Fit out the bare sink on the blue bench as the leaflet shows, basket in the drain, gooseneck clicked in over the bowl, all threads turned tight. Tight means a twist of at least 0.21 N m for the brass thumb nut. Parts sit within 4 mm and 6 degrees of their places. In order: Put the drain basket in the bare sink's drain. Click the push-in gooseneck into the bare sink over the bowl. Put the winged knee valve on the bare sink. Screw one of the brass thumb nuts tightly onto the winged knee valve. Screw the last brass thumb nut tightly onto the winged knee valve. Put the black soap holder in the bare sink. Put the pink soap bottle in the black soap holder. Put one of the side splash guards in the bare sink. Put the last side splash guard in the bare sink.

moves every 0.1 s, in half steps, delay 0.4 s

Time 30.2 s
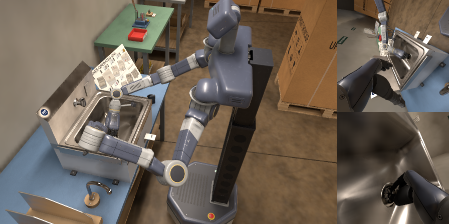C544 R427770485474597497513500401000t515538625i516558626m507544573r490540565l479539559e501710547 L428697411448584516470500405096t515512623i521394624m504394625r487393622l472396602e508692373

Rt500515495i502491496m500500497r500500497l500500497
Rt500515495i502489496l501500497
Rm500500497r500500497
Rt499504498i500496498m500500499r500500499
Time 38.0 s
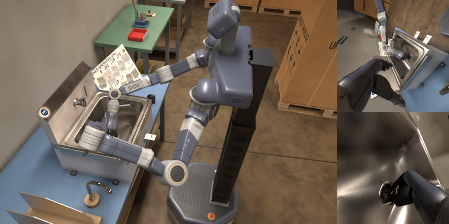C544 R425771484474597497513500401002t515535625i516560626m506544574r490541566l478539560e500709544 L428697411448584516470500405096t515512623i521394624m504394625r487393622l472396602e508692373

Rt501510497i501492497m500500497r500500497
Rm500500497r500500497l501501497
Rm500500497
Rm500500497r500500497
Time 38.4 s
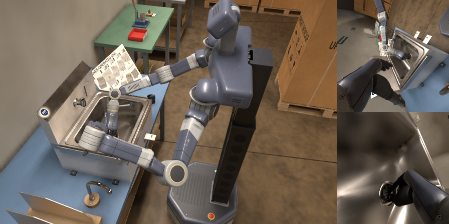C544 R425771484474597497513500401001t515536625i516558625m506544573r490540565l479539558e500709544 L428697411448584516470500405096t515512623i521394624m504394625r487393622l472396602e508692373

Rm500500497r500500497l500500498
hold
R500498500m500500497r500501497l500500498
R499500502
R499502502
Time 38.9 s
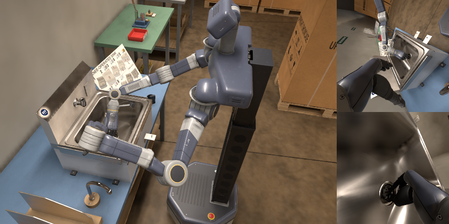C544 R425771484474597497513500401000t515536624i516558625m506544569r490540561l479540555e500709544 L428697411448584516470500405096t515512623i521394624m504394625r487393622l472396602e508692373

R502502501m500500497r500501498l500501499
R504502502
hold
hold
